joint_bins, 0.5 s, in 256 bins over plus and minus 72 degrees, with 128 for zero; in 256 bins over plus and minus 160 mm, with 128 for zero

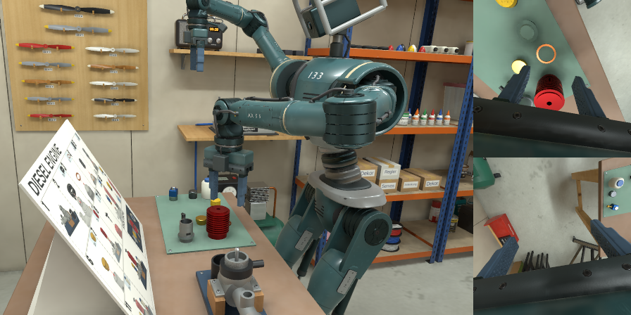R joints -18 135 41 99 135 -95 35, 387 -278 368, 0 0 -100, 0 100 0, 110. L joints 88 50 -94 117 87 -86 112, 394 185 77, -1 1 -100, -69 72 1, 64. Torso joints 430. Base. Camera 630 991 403, -29 -92 -26, -96 29 5

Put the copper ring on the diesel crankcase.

128 128 128 128 128 128 128 255 120 122 124 125 118 134 139 149 128 128 128 128
